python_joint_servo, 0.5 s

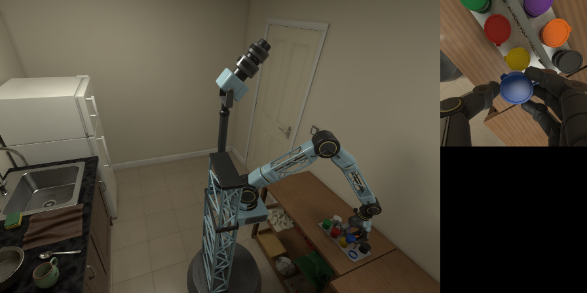R joints 20 39 -8 100 8 42 -3, 672 -295 144, 0 1 -100, 87 -50 -1, 52, tips 0 -34 175, 30 26 177, 0 41 178, -30 25 177. Torso joints 532. Base. Camera -406 -870 1261, 25 81 -53, 96 -25 7
arm.servo_j([0.343, 0.674, -0.146, 1.749, 0.143, 0.734, -0.044])
arm.gripper.move(0.052)
arm.move_thumb(0.000, -0.034, 0.175)
arm.move_index(0.030, 0.026, 0.177)
arm.move_middle(0.000, 0.041, 0.178)
arm.move_ring(-0.030, 0.025, 0.177)
torso.move(0.532)
base.move(0.000, 0.000, 0.000)

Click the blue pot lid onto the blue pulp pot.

arm.servo_j([0.349, 0.748, -0.211, 1.605, 0.202, 0.805, 0.134])
arm.gripper.move(0.037)
arm.move_thumb(0.000, -0.024, 0.173)
arm.move_index(0.030, 0.022, 0.176)
arm.move_middle(0.000, 0.034, 0.177)
arm.move_ring(-0.030, 0.021, 0.176)
